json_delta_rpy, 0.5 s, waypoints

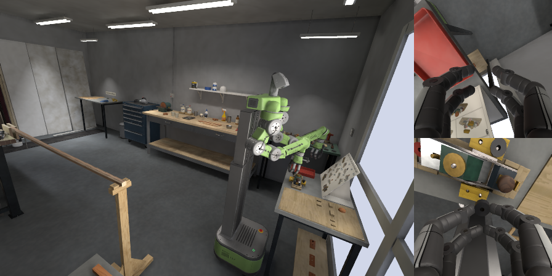R 279 82 96, -13 -6 -99, 35 -94 2, 18, tips 18 -18 146, 18 16 146, -18 6 143, -18 -7 143. L 441 476 135, 0 0 -100, 54 84 0, 26, tips 18 21 146, 18 -21 147, -18 -21 147, -18 21 147. Base. Camera 278 -1432 766, -44 84 -32, 87 49 8

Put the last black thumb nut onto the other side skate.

{"right": {"position": {"x": -3.5, "y": 4.3, "z": -26.1}, "rotation": {"roll": 0.7, "pitch": 0.6, "yaw": 1.8}, "grip": 0.02, "thumb": {"thumb_x": 0.5, "thumb_y": 7.6, "thumb_z": -2.6}, "index": {"index_x": 0.0, "index_y": -10.9, "index_z": -3.9}, "middle": {"middle_x": 0.0, "middle_y": -1.7, "middle_z": -0.9}, "ring": {"ring_x": 0.0, "ring_y": 2.2, "ring_z": -1.2}}, "left": {"position": {"x": 0.3, "y": -0.4, "z": 0.2}, "rotation": {"roll": 0.1, "pitch": 0.0, "yaw": 0.0}, "thumb": {"thumb_x": 0.0, "thumb_y": 0.1, "thumb_z": 0.0}, "index": {"index_x": 0.0, "index_y": -0.3, "index_z": 0.1}, "middle": {"middle_x": 0.0, "middle_y": -0.3, "middle_z": 0.1}, "ring": {"ring_x": 0.0, "ring_y": 0.3, "ring_z": 0.1}}, "base": {"forward": -0.1, "left": 0.0, "turn_left": 0.0}}
